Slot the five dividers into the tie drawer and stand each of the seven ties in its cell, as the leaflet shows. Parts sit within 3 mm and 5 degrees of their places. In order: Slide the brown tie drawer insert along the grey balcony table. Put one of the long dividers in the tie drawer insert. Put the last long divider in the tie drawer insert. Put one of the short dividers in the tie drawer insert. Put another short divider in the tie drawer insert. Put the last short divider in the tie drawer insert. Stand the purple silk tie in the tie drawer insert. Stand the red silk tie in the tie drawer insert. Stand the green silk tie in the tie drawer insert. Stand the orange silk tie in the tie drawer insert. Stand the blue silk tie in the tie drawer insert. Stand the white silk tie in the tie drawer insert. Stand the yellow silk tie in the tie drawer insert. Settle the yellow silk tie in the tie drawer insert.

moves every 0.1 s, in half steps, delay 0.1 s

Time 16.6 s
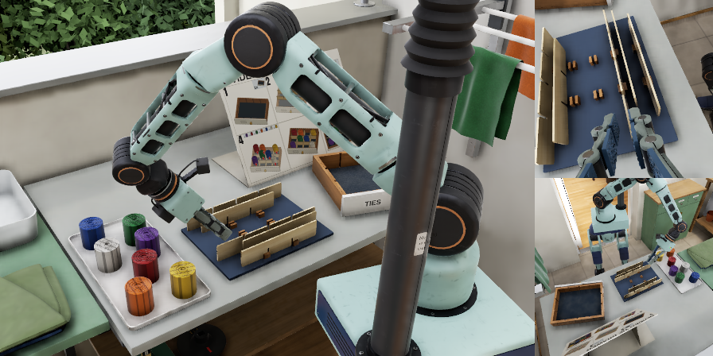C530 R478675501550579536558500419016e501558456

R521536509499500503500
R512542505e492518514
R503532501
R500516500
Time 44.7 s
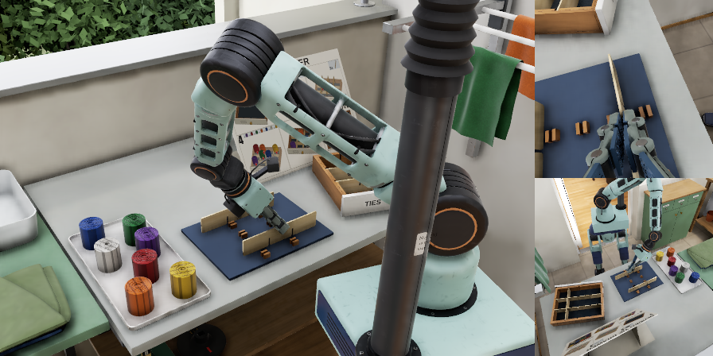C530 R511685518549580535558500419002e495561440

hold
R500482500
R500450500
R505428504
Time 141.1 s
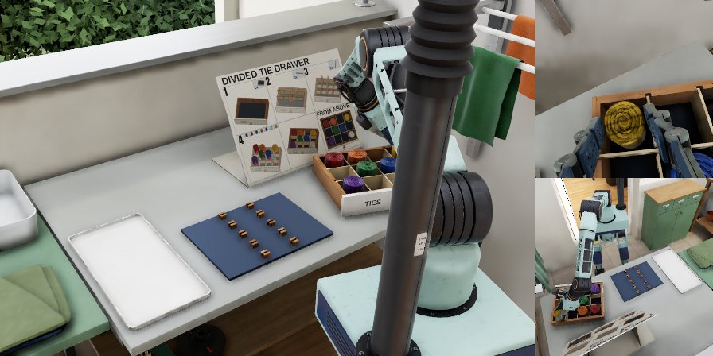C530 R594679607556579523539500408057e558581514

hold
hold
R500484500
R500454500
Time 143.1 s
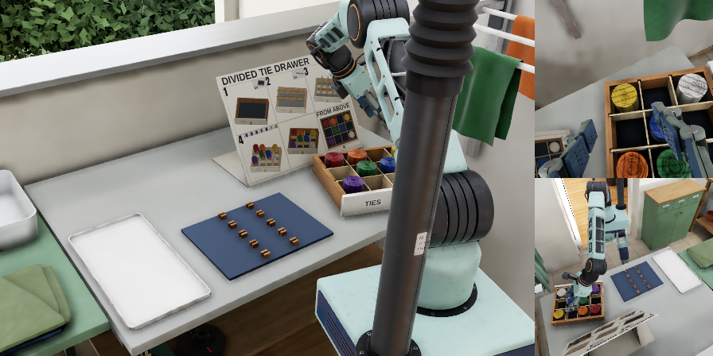C530 R576654599556579523539499408072e551564504

hold
hold
hold
hold
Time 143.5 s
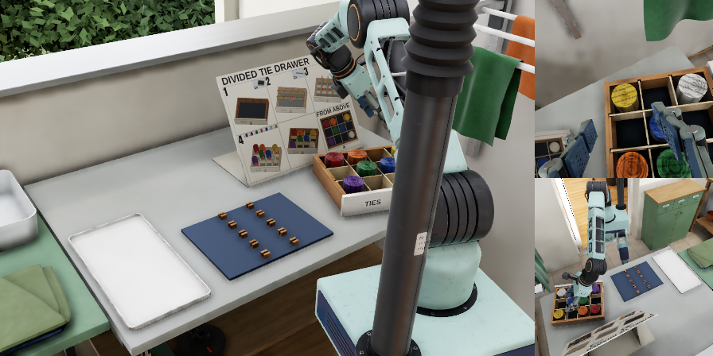C530 R576654599556579523539499408072e551564504

done
